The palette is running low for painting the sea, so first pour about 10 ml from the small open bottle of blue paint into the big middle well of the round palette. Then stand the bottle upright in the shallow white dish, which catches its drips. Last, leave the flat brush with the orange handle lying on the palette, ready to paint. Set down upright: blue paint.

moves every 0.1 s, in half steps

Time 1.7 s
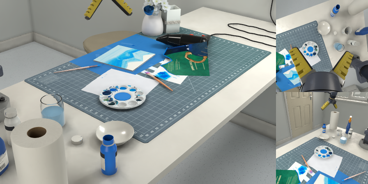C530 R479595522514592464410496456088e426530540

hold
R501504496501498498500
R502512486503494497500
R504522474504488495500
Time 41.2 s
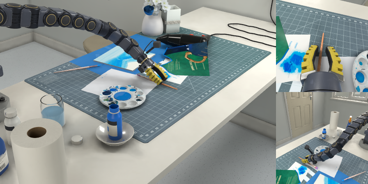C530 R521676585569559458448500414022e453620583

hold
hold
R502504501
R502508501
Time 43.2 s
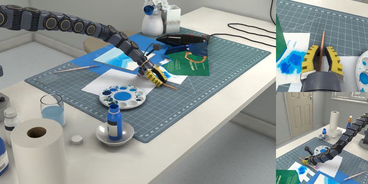C530 R521679585569558458448500415012e452624583

hold
hold
hold
R504506493
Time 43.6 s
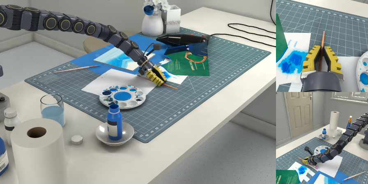C530 R522679585570559459449500414002e452624583

R509504487
R517504477
R520506473
R524506468
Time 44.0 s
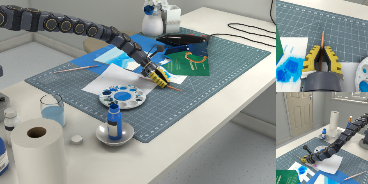C530 R525679581570559459449500414002e454625581

R523504467
R524504465
R523504467
R519504471
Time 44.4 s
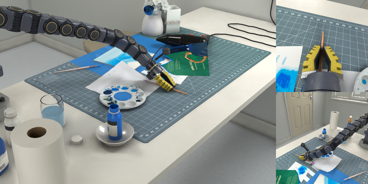C530 R530679575570559459449500414001e457626576

R515504479500500500514
R509504487
R504504493
hold
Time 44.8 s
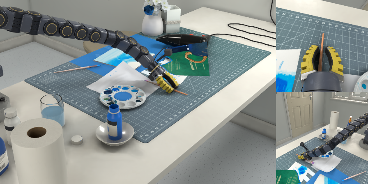C530 R532679573570559459449500414021e458627575

hold
R501504496500500500497
hold
hold
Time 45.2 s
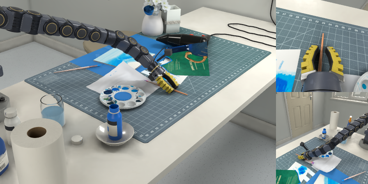C530 R532679573570559459449500414021e458627575

hold
hold
hold
hold
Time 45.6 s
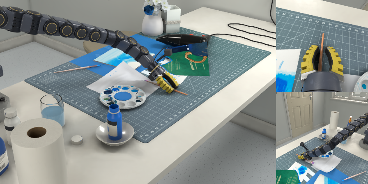C530 R532679573570559459449500414021e458627575

hold
hold
R498500499500502500496
R493494502500502500508
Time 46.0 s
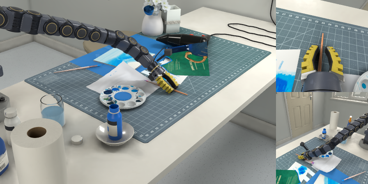C530 R531679573569559458448500414020e458627575

R482490509498500499500
R475486518497500497500
R469492521497502497500
R480496514498502496500
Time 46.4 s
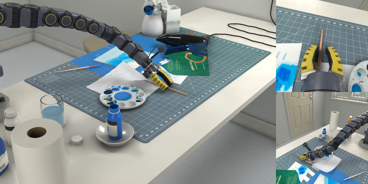C530 R526677576570557457448500415022e456621579

hold
R499500502
R500500500
hold
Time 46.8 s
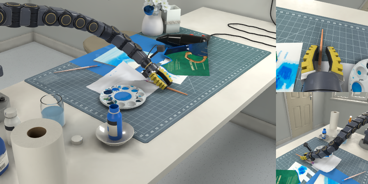C530 R526677576571556457448500415022e455620579

hold
hold
hold
hold
